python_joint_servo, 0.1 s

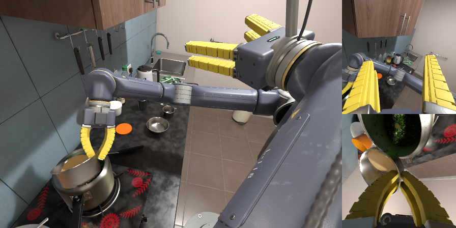R joints 80 1 -56 59 -118 106 -110, 664 164 336, -19 63 -75, -76 -58 -29, 2. L joints 103 39 -39 141 -134 84 60, 387 36 703, 60 -80 -7, -74 -58 35, 110. Camera 401 407 782, 14 -77 -63, -96 -25 10
right.servo_j([1.400, 0.009, -0.979, 1.038, -2.056, 1.846, -1.920])
right.gripper.move(0.002)
left.servo_j([1.799, 0.674, -0.679, 2.463, -2.337, 1.462, 1.044])
left.gripper.move(0.110)

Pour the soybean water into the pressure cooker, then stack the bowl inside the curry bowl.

right.servo_j([1.397, 0.003, -0.968, 1.000, -2.027, 1.861, -1.950])
right.gripper.move(0.000)
